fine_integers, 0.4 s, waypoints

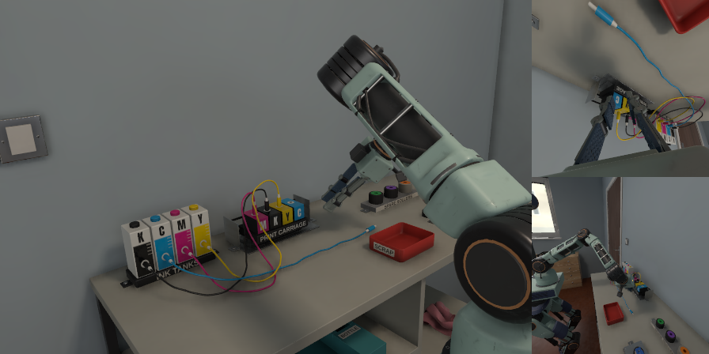R 608 -268 101, 57 37 -74, -77 56 -31, 26. Base. Camera -146 447 496, 79 -54 -30, -58 -81 -6
60807,-26764,10070,-12022,20770,510,2643,0,0,0

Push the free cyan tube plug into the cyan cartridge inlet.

58752,-30179,9641,-16885,21662,-457,2643,-3,0,0
